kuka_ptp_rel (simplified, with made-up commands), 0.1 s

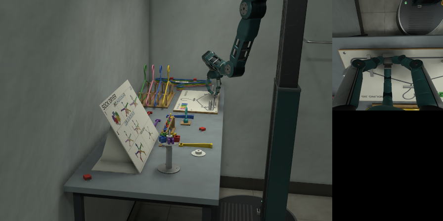R joints 54 14 88 -39 -85 -116, 259 -370 888, -5 -2 -100, 50 86 -4, 21, tips 0 -19 152, 17 10 152, -16 9 152. Torso joints 786. Base. Camera 158 2056 1528, 16 -94 -30, -99 -17 1

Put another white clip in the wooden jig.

PTP_REL {A1 0.01, A2 -0.02, A3 0.05, A4 0.01, A5 -0.01, A6 -0.01}
GRIP(28.9)
SET_thumb({thumb_x 0.0, thumb_y -5.1, thumb_z 0.1})
SET_index({index_x 3.0, index_y 1.6, index_z 0.1})
SET_middle({middle_x -2.4, middle_y 1.2, middle_z -0.1})
